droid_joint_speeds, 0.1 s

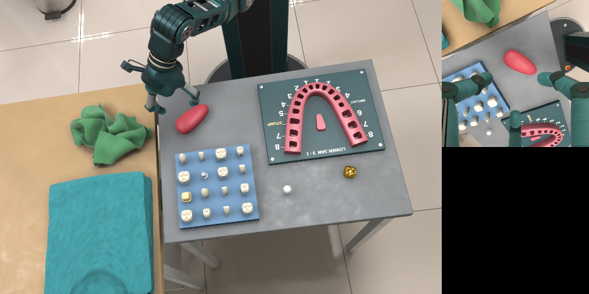R joints 29 3 125 -10 -91 -167, 366 -183 173, -2 2 -100, -69 72 3, 73, tips 0 -45 153, 38 22 152, -39 22 152. Torso joints 777. Base. Camera 868 64 1110, -36 -13 -92, -3 99 -12

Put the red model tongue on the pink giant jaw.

[0.04, -0.18, -0.27, 0.02, 0.45, 0.05, 0.51, 0.000, 0.000, 0.000, 0.000, 0.000, 0.000, 0.000, 0.000, 0.000, 0.000, 0.000, 0.000, 0.00]
